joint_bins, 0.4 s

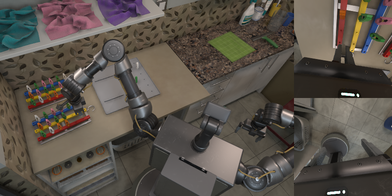R joints 113 40 -95 138 -84 19 -172, 387 -244 882, 0 0 -100, 0 -100 0, 110. L joints 149 37 58 119 56 31 -125, 13 644 938, 1 0 -100, 59 81 0, 11. Torso joints 573. Base. Camera -390 67 1977, 53 23 -81, 47 -88 6

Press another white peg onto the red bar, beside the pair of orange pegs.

128 128 128 128 128 128 127 255 143 142 117 119 122 125 132 0 128 128 128 128
